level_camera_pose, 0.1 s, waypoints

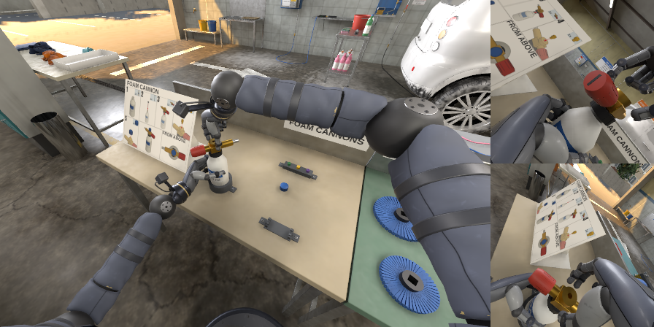R -98 350 455, 0 100 0, -49 0 87, 46, tips 15 16 124, 24 77 126, 6 77 125, -10 41 66, -21 40 60. L -94 457 455, 95 1 32, 32 0 -95, 60, tips 15 -10 124, 21 -84 125, 4 -85 125, -12 -86 121, -27 -85 109. Base. Head 5 45. Camera 1363, 0 70 71, 100 0 0
R475587364500600500451500587046t500500500i500500500m500500500r500500500l500500500 L476614364595501532532500405060t500500500i500500500m500500500r500500500l500500500 B500500500 E500500

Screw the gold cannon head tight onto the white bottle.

R475590363500600499460500592047i500499500m500501500 L476614364595500532532500405045t502456488i499523496m500511498r500506500l500505501 E504500
